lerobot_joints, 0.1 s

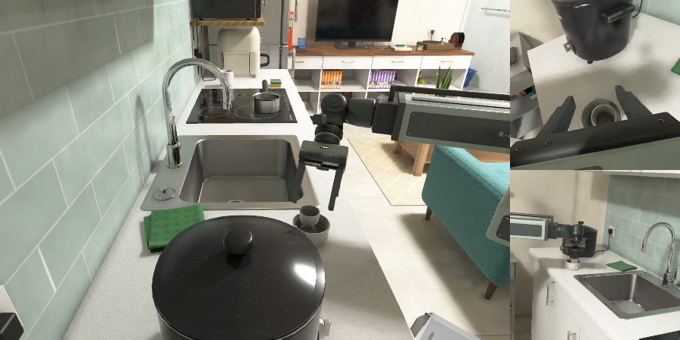R joints -25 26 53 -89 -90, 465 415 112, -32 73 -60, 92 40 1, 74. Torso joints 676. Camera 111 973 543, 61 -63 -48, -72 -70 0
{"j1.pos": -24.6, "j2.pos": 26.0, "j3.pos": 52.8, "j4.pos": -89.1, "j5.pos": -89.7, "grip.pos": 67, "t1.pos": 676.5}

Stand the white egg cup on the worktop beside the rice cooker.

{"j1.pos": -24.2, "j2.pos": 31.4, "j3.pos": 47.5, "j4.pos": -89.3, "j5.pos": -89.4, "grip.pos": 67, "t1.pos": 676.5}
